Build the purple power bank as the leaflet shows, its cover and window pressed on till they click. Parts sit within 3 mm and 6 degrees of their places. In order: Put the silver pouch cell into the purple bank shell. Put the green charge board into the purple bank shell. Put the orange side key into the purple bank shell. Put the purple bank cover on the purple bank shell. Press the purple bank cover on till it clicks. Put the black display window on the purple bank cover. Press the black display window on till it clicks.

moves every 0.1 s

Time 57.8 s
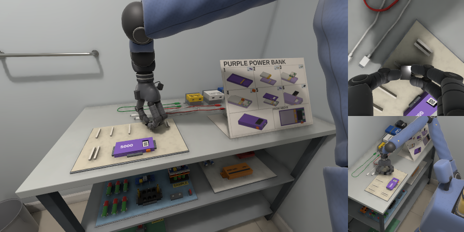C528 R476569368500600500576500434018t500478659i515519660m485520660e581458341 E486528

R500480488500499500500e503490489
R500482478500495500500e505489487
R500489469500489500500e506492489
R500495466500479500500e506494490
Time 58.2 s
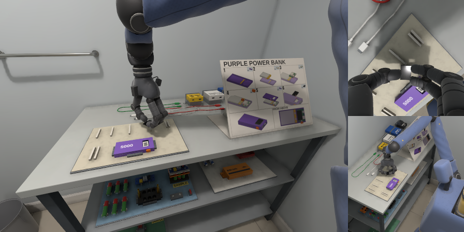C528 R476564358500600501583500444018t500478659i515519660m485520660e583454336 E486528

R500498465499471500500e505494490
R499499464499466500500e504493490
R500500465499464500500e504494491
R500504469499464500500e503496494
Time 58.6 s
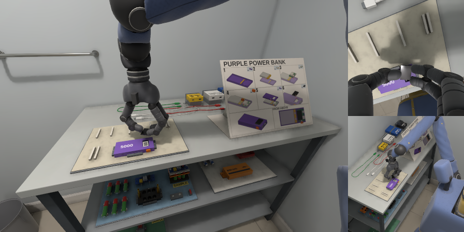C528 R476564344500600500600500491018t500478659i515519660m485520660e584450331 E486528

R500507475499467500500e501498497
R500508485499475500500e500500501
R500508493499484500500e500503503
R499504498499492500500
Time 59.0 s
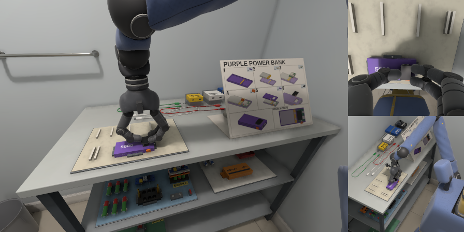C528 R476568339500600500597500524018t500478659i515519660m485520660e584449330 E486528

hold
hold
hold
R500502499
R500504499
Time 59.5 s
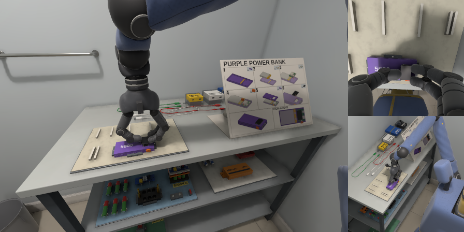C528 R476568339500600499597500525018t500478659i515519660m485520660e584450330 E486528

R500504499
R499502499
R499502499
hold
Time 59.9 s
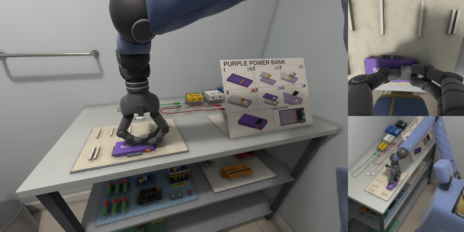C528 R476570339500600499597500524018t500478659i515519660m485520660e583450331 E486528

R500500499
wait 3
Rt500502499i500498499m500498499
Rt500499500i500499500m500499500
Rt500498500i500502500m500502500
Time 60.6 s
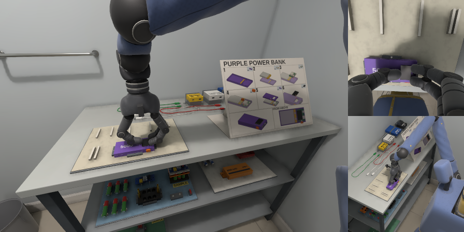C528 R477570339500600499597500524019t500478659i515519660m485519660e584450331 E486528

hold
R499498499
R499494499
R499493499
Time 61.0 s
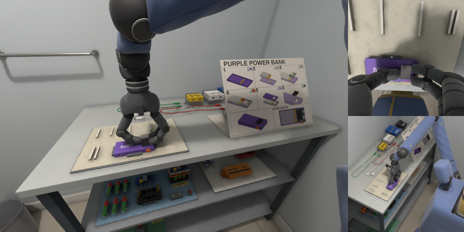C528 R476569339500600499597500524022t500476659i515521660m485521660e584450331 E486528

hold
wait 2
R499498499t500506500i500495500m500495500
R499497498501500500500
Rt500505500i500495500m500495500
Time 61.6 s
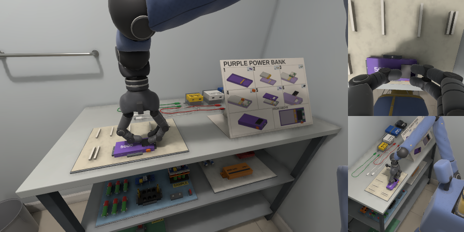C528 R476568339500600500597500524015t500481659i515518660m485518660e584450330 E486528

Rt500503500i500496500m500496500
Rt500499499i500499499m500499499
Rt500502499i500497499m500498499
R499502499t500499500i500499500m500499500
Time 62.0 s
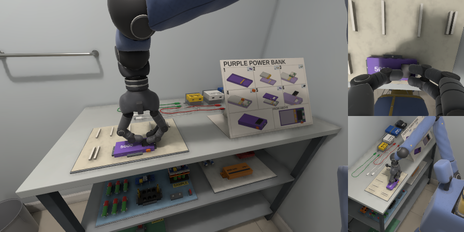C528 R476568339500600500597500524009t500483658i515514660m485515659e584450330 E486528

R499504499t500502500i500498500m500498500
R500506499t500501501i500500501m500500501
R500507499t500502500i500499500m500499500
R500508499i500501500m500500501
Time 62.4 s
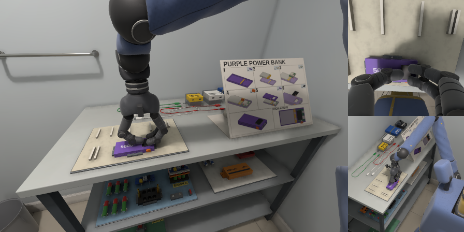C528 R476570339500600500597500524007t500484658i515513659m485514659e583450332 E486528

R500510499t500501501
R500510499i500501501
Rt500500501i500500501m500500501
Rt500502500i500498500m500498500
hold
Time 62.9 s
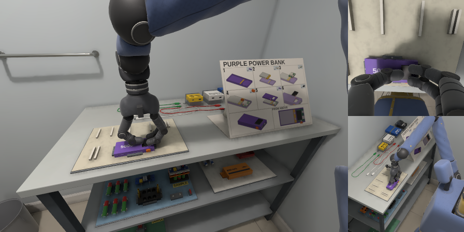C528 R476570339500600500597500524007t500484657i515514658m485514658e583451332 E486528

R500508499
R500502499t500502500
R500496499e504498497
R500491498t500497501i500504501m500504501
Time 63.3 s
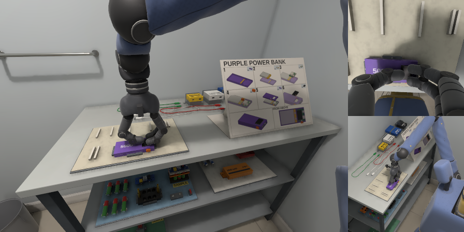C528 R476569339500600500597500524004t500486657i515512659m485512659e583450331 E486528

R500485498t500487502i500514502m500514502
R499475499t500481503i500519501m500519501
R499466499t500484503i500516501m500516501
R499457499i500509500m500509500e507486478
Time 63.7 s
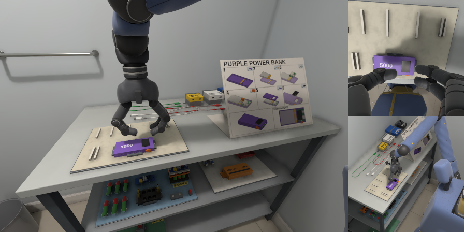C528 R476558338500600500597500525041t500467660i515531660m485531660e586447327 E486528

R499453499t500496500e506484474
R498455499t500499499e504485475
R498462500t500500498e501488480
R499473500e500491486
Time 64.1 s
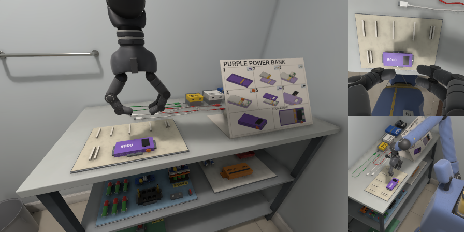C528 R476540339499600500597500525045t500465659i515533660m485533660e587441316 E486528

R499483499
R499492499
hold
R500499499
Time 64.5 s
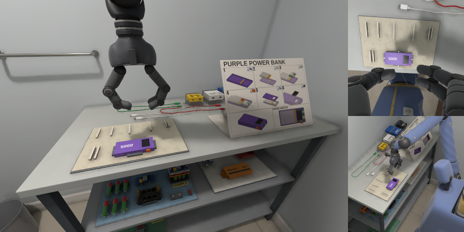C528 R476538339500600500597500525045t500465658i515533660m485533660e587439314 E486528

hold
hold
hold
hold
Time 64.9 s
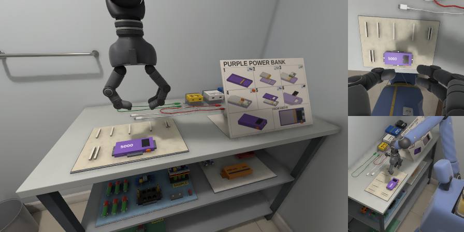C528 R476538339500600500597500525045t500465658i515533660m485533660e587439314 E486528

hold
hold
hold
hold
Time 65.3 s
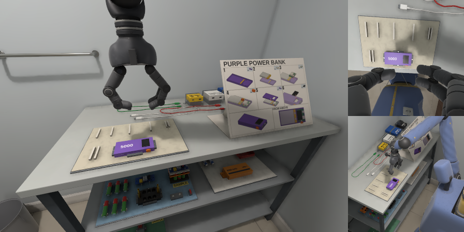C528 R476538339500600500597500525045t500465658i515533660m485533660e587439314 E486528

done
